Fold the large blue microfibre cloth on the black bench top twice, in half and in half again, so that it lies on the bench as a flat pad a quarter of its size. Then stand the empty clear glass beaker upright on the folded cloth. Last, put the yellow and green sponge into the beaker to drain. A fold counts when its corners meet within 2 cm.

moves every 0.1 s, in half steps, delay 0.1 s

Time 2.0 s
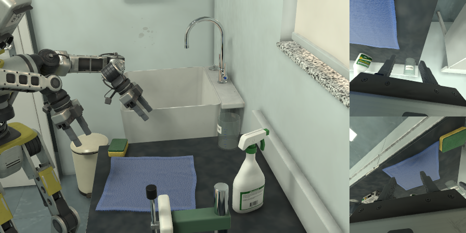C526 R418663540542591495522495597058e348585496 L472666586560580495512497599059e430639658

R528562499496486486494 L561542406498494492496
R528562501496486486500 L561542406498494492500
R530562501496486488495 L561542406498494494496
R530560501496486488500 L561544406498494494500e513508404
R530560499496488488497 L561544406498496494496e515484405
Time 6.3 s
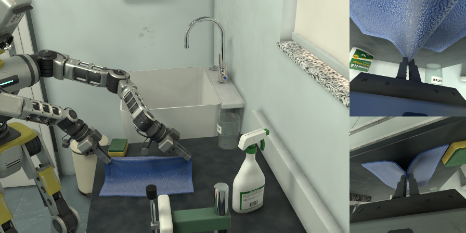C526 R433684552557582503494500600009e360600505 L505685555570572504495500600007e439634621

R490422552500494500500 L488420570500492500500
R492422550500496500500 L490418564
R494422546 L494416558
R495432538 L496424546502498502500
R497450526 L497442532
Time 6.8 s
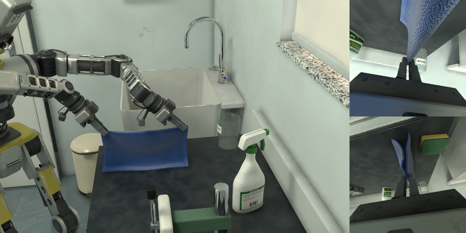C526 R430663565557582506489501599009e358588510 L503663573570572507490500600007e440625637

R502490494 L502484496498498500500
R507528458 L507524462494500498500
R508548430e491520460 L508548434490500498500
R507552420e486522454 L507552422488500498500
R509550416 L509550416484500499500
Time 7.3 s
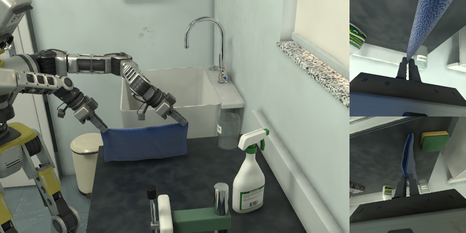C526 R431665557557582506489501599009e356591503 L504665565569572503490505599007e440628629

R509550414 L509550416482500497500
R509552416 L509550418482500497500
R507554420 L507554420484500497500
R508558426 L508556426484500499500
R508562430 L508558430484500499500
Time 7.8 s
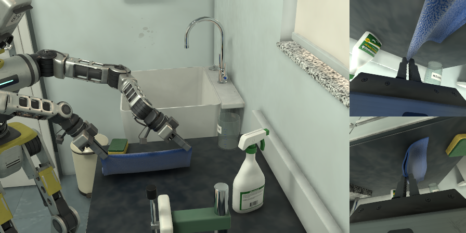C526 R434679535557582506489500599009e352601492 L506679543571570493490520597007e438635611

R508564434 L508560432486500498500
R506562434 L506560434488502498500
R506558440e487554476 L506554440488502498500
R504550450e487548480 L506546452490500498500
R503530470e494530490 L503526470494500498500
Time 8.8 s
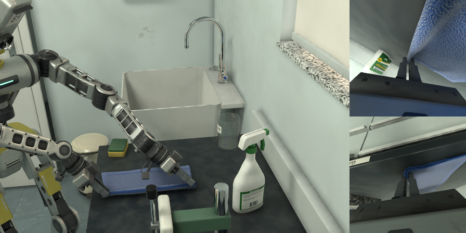C526 R436698515557582506489501599009e349615486 L508697523572568483490534594007e428642589

R500494500500500500523 L500496502500500500525
R500488500 L500488500
R500480502 L500476500498498500504
R500472500 L500456500496492504500
R500466500 L496440506496484510506
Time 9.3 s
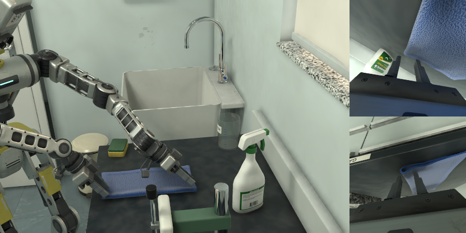C526 R436695515557582506489500599032e348612486 L508693523572568484489534593036e430640591

R500456498 L480442511493474516500
R498448498500500500505 L465460519487462522504e512470508
R496438490500502502500 L455482528487456526500
R491438478500502506506 L449498530487456526504
R485444464500504508500 L445510528487456526500
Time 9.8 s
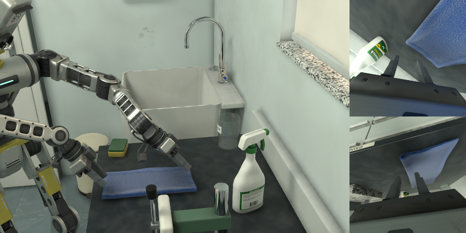C526 R435681514557582505490500600041e344603484 L500682528561579497455537581050e432634594

R480450455500506510504 L445514528487454526504
R476458447500508512500 L443514528487454526500
R476462443500508512505 L443514528485456527503
R474466441500508512500 L445512528485456527500
R474466441500508512504 L445512526487456526504
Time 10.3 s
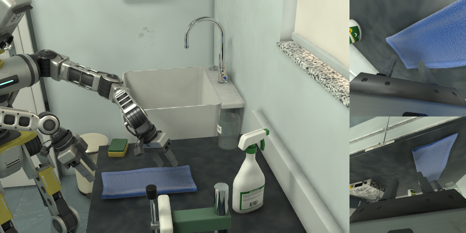C526 R429669500548588502496499600050e336598479 L485686536539592506419531549057e434636599

R474466441498508514500 L443514524487456526500
R476466441498508514503e482480497 L443516522487456526500
R478468447500508512500e484484497 L451524522487456526500
R478472453500508510500 L458532515487456526500
R481478461500506508500 L472546509487462524500
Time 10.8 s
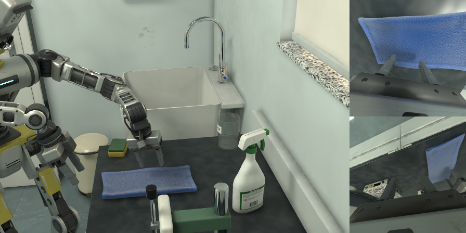C526 R422660485538593499504499600057e331595477 L471690542512599505401512509061e434642606

R487482468498504506500 L486554502489470518503
R491490482498504504500 L496538500494482510500
R498498494500502502503 L498512498498494504500
hold
hold
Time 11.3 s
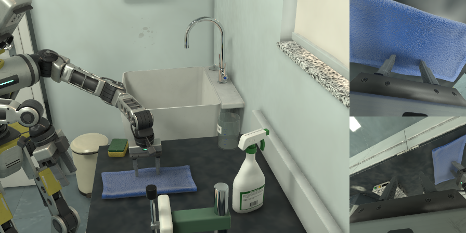C526 R420657480534594498507500600060e330594477 L468699542500600500401500489064e433646606

R500500500
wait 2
L502504498500502500500
L502510494500506500500
L502516492502506500500
L502520496
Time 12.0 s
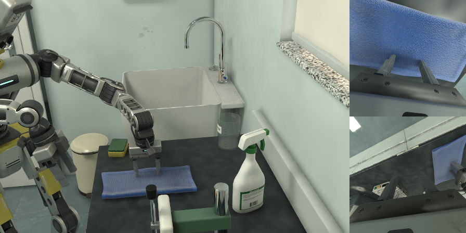C526 R420657480534594498507500600060e330594477 L468701542500600500400500492064e433646604

L500520500500500500497
L498518502500500500490
hold
L498514502
L498512502500500500490
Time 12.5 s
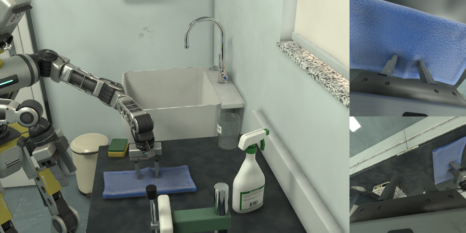C526 R419657480534594498507500600060e330594477 L468702541500600500400500493054e432646604

hold
L500512502502500502490
R502500500 L498510502
L498510502500500500490
L500512502500500500500
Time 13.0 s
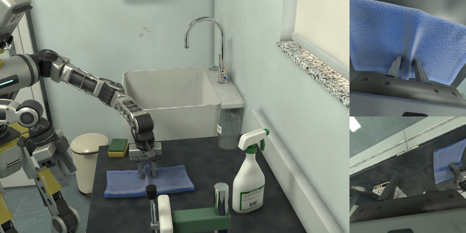C526 R420657480534594498507500600060e330594477 L468702541500600500400500493026e433646604

L500512502502500500490
L498512502502500500490
L498512502500498502492
L500512504500498502492
L500512504502500500494
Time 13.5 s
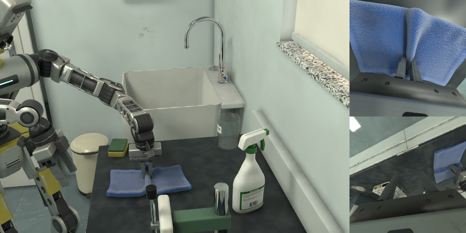C526 R420657480534594498507500600060e330594477 L468702541500600499400500492011e433646604

L500512504502500500494
L500512504502500502495
L500512504500500502495
L500514502500500500495
hold
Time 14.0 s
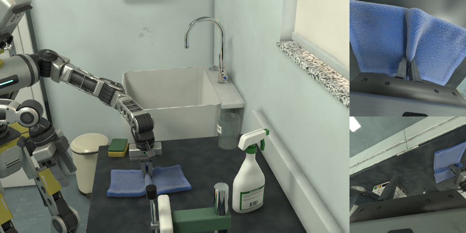C526 R419657480534594498507500600060e330594477 L468701541500600499400500493009e433646604

hold
L518482503502498496500
L536458507504498490500
L552434508504496486500
L558416506503496482500
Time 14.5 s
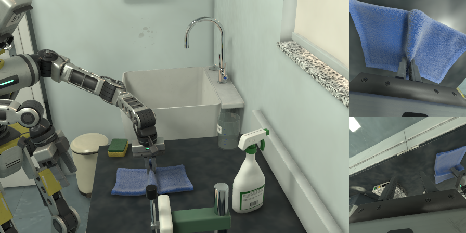C526 R420657480534594498507500600060e330594477 L473696542505600501400505492009e434644604

L562404506501496482500
L560406506501498482500
L556406506501498482500
L546416504503500484500
L504456500503500482500
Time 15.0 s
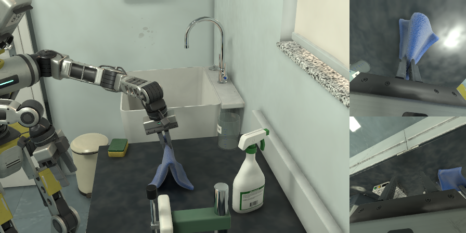C526 R420657480534594498507500600060e330594477 L490669544521598503403522490009e436627600

L460502495503500480500
L430532492501500480500
L418536491501500480500
L412534491503500480500e495546520
L414532491503500480500e494532510
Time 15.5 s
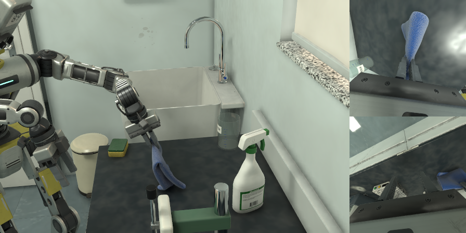C526 R420657480534594498507500600060e330594477 L472674542539592505409540491009e437636609

L416536489501500480500e498508502
L420540491501500480500e500494494
L424546491501500482500e499490484
L428552492503500484500e497490474
L432554492503500484500e493492466
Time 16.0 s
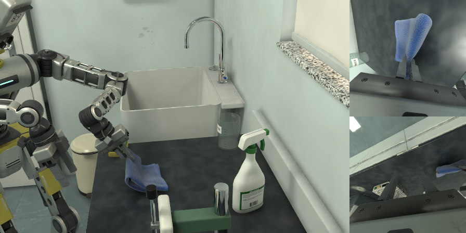C526 R420657480534594498507500600060e330594477 L451685539555583506417555492009e437636606

L436552492502500486500e489492458
L440548492502500486500e486490454
L450542496502500488500e487490456
L470526497e491494472
hold
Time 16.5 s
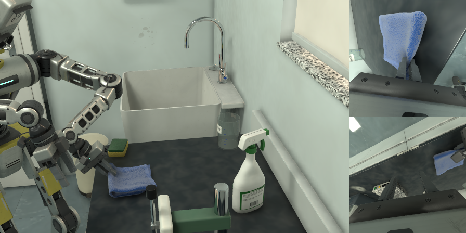C526 R420657480534594498507500600060e330594477 L437697538564577507424564493009e434635597

hold
hold
L500500500500500498500
L500500500500500498513
L498498500
L496492500500500500510
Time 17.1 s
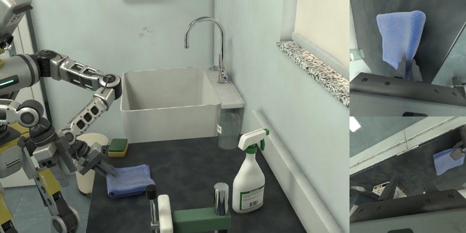C526 R420657480534594498507500600060e330594477 L437697538564577507424564492022e433634595

L492482498
L488470498500498500504e502478494
L486452498498498500500e504462492
L488438500494496498510e508444498
L511430518484488497500e517428521
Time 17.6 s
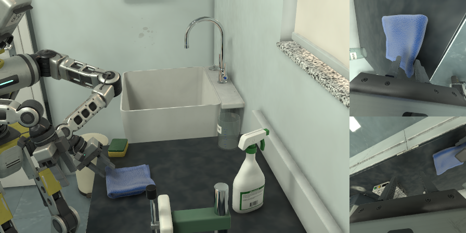C526 R420657480534594498507500600060e330594477 L434689538564577507424564491046e434626594

L539430537476482495508e526432553
L568452556470478495500e529462587
L586478567468478493509e528486611
L596490571466476493500e520498621
L596490571466476493508e510500620
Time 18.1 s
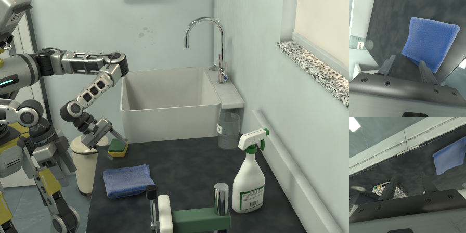C526 R420657480534594498507500600060e330594477 L447676548567575500430563465063e440617611

L596488571468476493500
L597490573468478493509
L597492573468478493500
L596488571466476493509
L596488571466476493500
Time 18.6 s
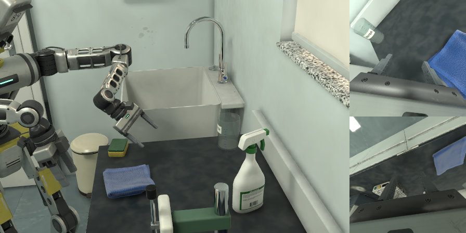C526 R420657480534594498507500600060e330594476 L476673570572569492446548431089e438619646

L597490573466476493508
L597488573468476491500
L597488573468478491508
L596490569466478493500
L600492567466478493504e491498520
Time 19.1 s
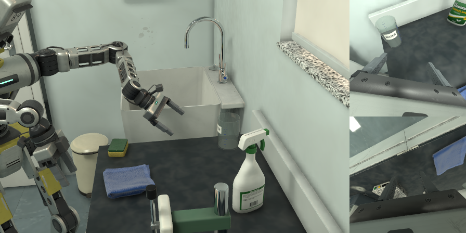C526 R420657480534594498507500600060e330594476 L502670589579561488467525409105e432621661

L604498555470478493500
L605502540472480493500
L593508523478484495500
L572510510486490496500
L540506501492496498500
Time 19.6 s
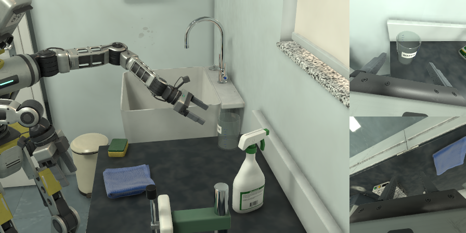C526 R420657480534594498507500600060e330594477 L529670600584553488484502401109e434622656

hold
hold
hold
hold
hold
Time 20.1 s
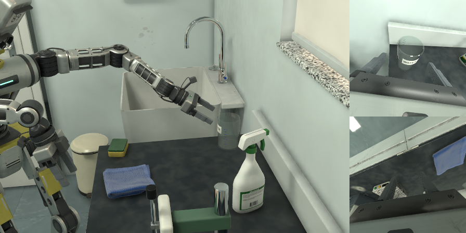C526 R420657480534594498507500600060e330594477 L532671600584553487485500401109e435623655

L500502498
L500502496
hold
hold
hold
L526516497
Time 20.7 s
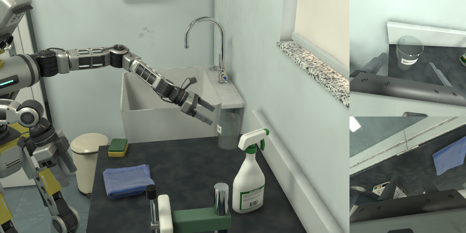C526 R420657480534594498507500600060e330594477 L532671600584553487485500401109e435623655

L552532492
L566544490502500502500
L568544490
L560540492
L550532492
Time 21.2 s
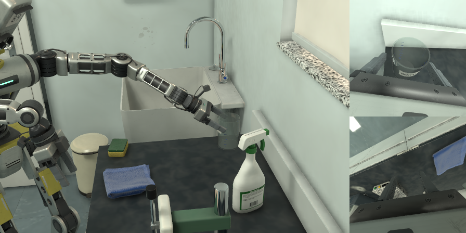C526 R420657480534594498507500600060e330594477 L546680598584553487485500401109e439628639

L530516497
L512504500
hold
L500502498500500500460
L500500500500498500460
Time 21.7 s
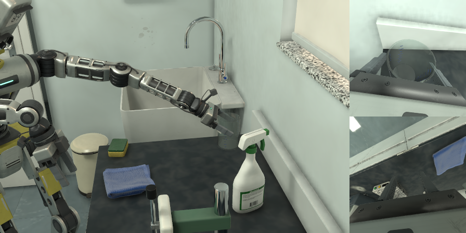C526 R420657480534594498507500600060e330594477 L551684597584553487485500401104e440633625

L500500500500498500460
L500500502500500500490
L500500500500500500490
L500500500500500500490
hold
hold
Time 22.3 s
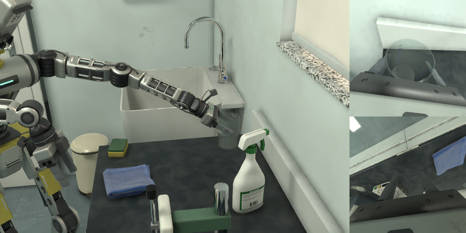C526 R420657480534594498507500600060e330594477 L551684597584553488486500401088e440633625

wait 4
L500498502
hold
hold
hold
L492470494500504500500
L477442485500508500500
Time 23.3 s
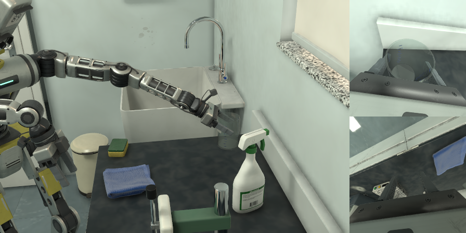C526 R420657480534594498507500600060e330594477 L551682597584554487484501401088e440631628

L453428472498514500500e501438582
L432434454498520500500
L416458443500526500500
L408480435500530500500
L402494431500532500500
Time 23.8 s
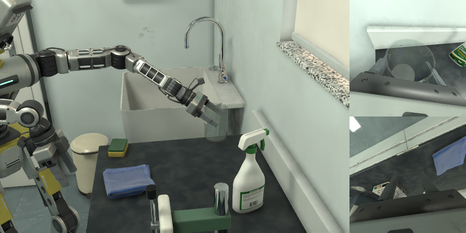C526 R420657480534594498507500600060e330594477 L532668585580553471466500406088e437621648

L400498429500532500500
L400500431500532500500e491494526
L402500431498532500500
L400500431498532500500
L398502431500532500500
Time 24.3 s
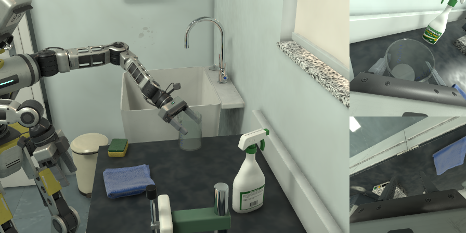C526 R420657480534594498507500600060e330594477 L506668567568553449440500420088e434620656

L400500431500532500500
L400500433500532500500e502496498
L400500433500532500500e506494488
L400498433500532500500e506498488
L398500435500532500500e509498478
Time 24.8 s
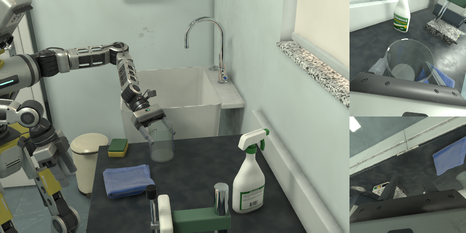C526 R420657480534594498507500600060e330594477 L478668549551553432420501440088e435620654

L400502435500530500500e511498474
L406504439500528500500
L414510447500526500500
L439524464500520500500
L467538481500510500500
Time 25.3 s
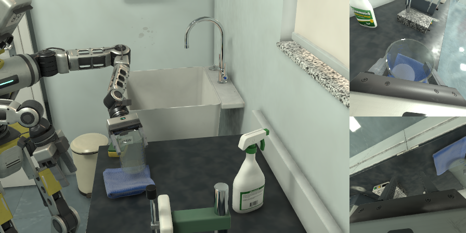C526 R420657480534594498507500600060e330594477 L455671535533553422408501462088e438622647

L488544492500504502500
L496538498
L500522500
hold
hold
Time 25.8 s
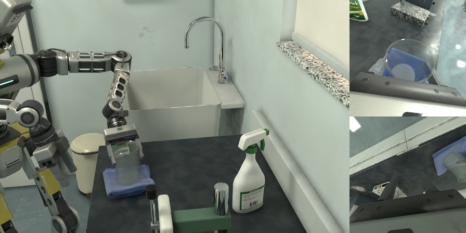C526 R420657480534594498507500600060e330594477 L453679533531553421407500463088e438627645

hold
L502502502500500500522
hold
hold
L500500500
L494490510
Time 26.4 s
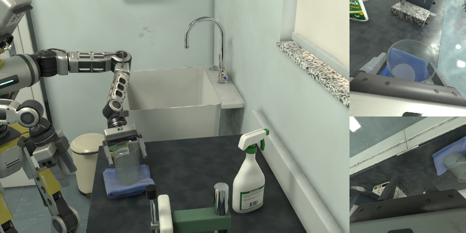C526 R420657480534594498507500600060e330594477 L454679534531553421407500463110e438627646

L487472530
L480456551
L474444565
L471444577504504500500
L471454589510510502500
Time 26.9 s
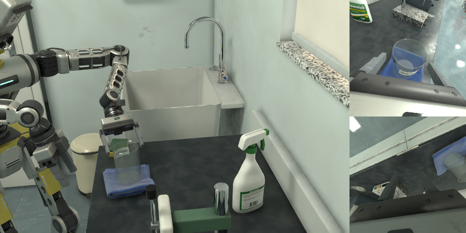C526 R420657480534594498507500600060e330594477 L449669546531553421407501464110e432621661

L473470595516518503493
L477488595520524503500
L477500593522526503490
L477518599524526505500
L476534605524528505495
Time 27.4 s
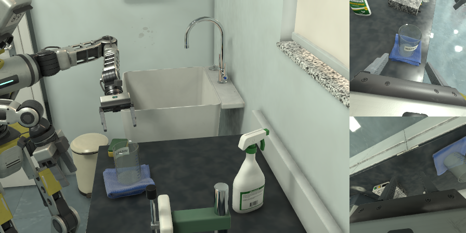C526 R420657480534594498507500600060e330594477 L442664571516566427402503481098e414620682

L477554601520526503500
L479568595518522503496e441514536
L483576591518518503500e451512528
L485574583514516504497e459506521
L486566569512512502500e470504513
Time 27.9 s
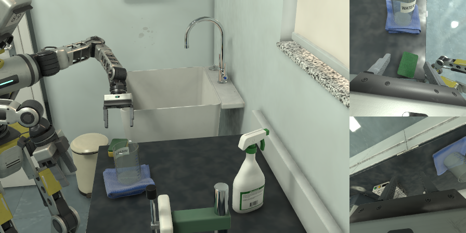C526 R420657480534594498507500600060e330594477 L437680597500579438400502502086e399622692

L490550552510510502500
L495528530
L498510510502502500500
hold
hold
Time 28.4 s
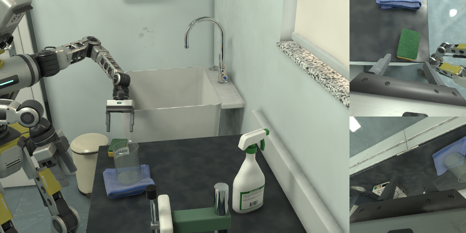C526 R420657480534594498507500600060e330594477 L435689606496582442400500508086e396623693

hold
hold
L504522486502502500500
L505546474502504502494
L503556472500504502500
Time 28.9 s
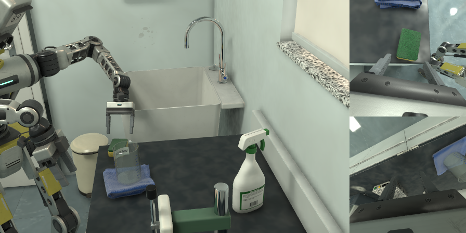C526 R420657480534594498507500600060e330594477 L435692604495582443400500509086e399622692

L501550480500502500500
L500530488
L500510496
hold
L500500502500500500462
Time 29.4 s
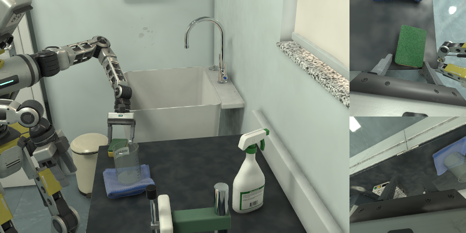C526 R420657480534594498507500600060e330594477 L436701600494582443401500510080e408621687

hold
hold
hold
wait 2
L500472502508506494500
L500444504518512487500
